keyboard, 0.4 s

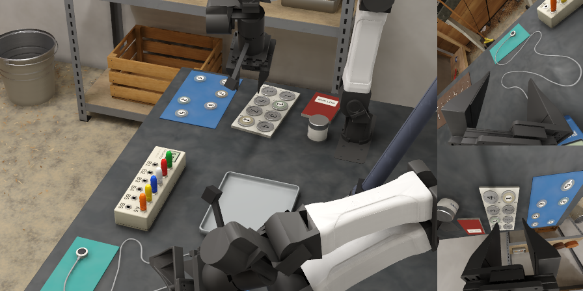R 75 884 1390, 5 94 33, -98 -2 21, 45. L -70 887 851, -75 59 30, 65 61 45, 75. Camera 1816, 1 60 80, 100 -1 0

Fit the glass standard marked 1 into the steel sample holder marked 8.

esc
